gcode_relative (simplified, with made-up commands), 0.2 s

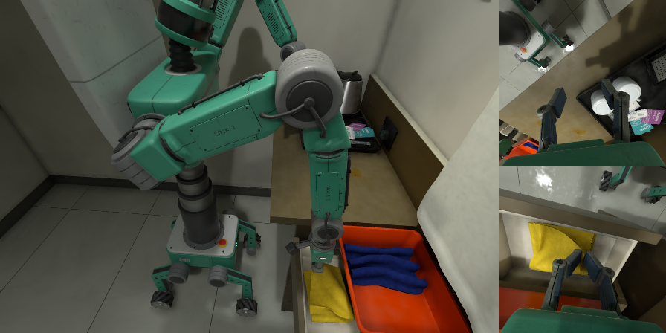R 449 -302 701, 5 0 -100, 1 100 0, 5. L 367 271 926, 0 0 -100, 42 91 0, 58. Base. Camera 287 -686 1400, -7 76 -64, 100 8 -1

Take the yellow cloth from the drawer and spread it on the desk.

T1 G91 G1 X-3.0 Y0.0 Z38.5 A0.0 B1.2 C0.0 S0.0
T2 G91 G1 X0.0 Y-0.3 Z0.1
